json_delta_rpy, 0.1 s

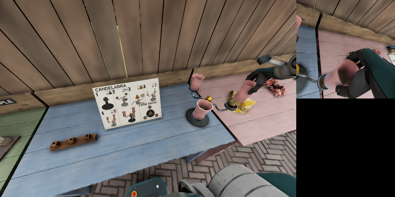R 370 -614 330, 1 2 -100, 80 -60 0, 54, tips 15 13 124, 22 81 125, 4 82 125, -12 75 121, -28 77 109. Base. Camera 128 -27 663, 66 -16 -74, -25 -97 0

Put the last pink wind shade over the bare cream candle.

{"arm": {"position": {"x": 0.0, "y": 0.2, "z": -13.5}, "grip": 0.41}}
